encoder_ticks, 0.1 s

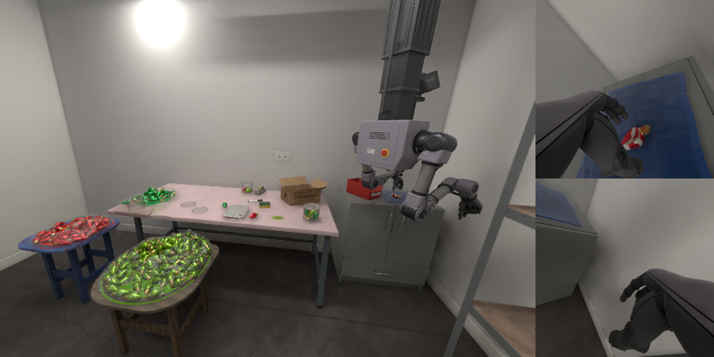R joints -11 -4 130 -3 -82 -3, 389 -259 911, 0 0 -100, 100 0 0, 32, tips 15 14 124, 23 78 126, 5 44 74, -11 40 66, -27 38 60. L joints 17 -2 94 -4 -74 1, 573 259 898, 0 0 -100, -100 -3 0, 68, tips 15 -5 124, 24 -89 126, 5 -88 125, -15 -89 122, -37 -88 109. Torso joints 506. Base. Camera -1070 -760 1391, 38 89 -26, 92 -39 2
1919,2003,3529,2018,1118,2018,32,15,14,124,23,78,126,5,44,74,-11,40,66,-27,38,60,2242,2021,3120,2008,1203,2065,68,15,-5,124,24,-89,126,5,-88,125,-15,-89,122,-37,-88,109,506,0,0,2048

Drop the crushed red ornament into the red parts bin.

1919,2003,3528,2018,1118,2018,32,15,14,125,23,79,126,5,43,75,-11,40,66,-27,38,60,2267,2036,3033,2016,1265,2079,55,15,-12,124,24,-85,126,5,-86,125,-15,-86,122,-36,-86,110,506,0,0,2048
